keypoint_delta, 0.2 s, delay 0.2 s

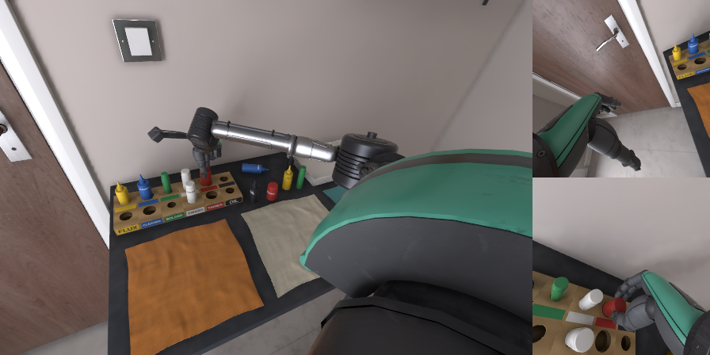R -147 445 562, 1 100 0, -19 0 98, 23, tips 15 28 125, 23 64 125, 6 66 126, -10 43 56, -22 42 51. L -359 331 128, 0 100 0, 77 0 -64, 96, tips 15 12 123, 21 -106 124, 4 -106 125, -13 -107 122, -28 -104 102. Base. Head -50 35. Camera 523, 5 63 77, 100 -8 0

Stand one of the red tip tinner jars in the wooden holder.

R500510499497501515502501486t500511498i499495499m500493497r500500500l501499500 L500500500
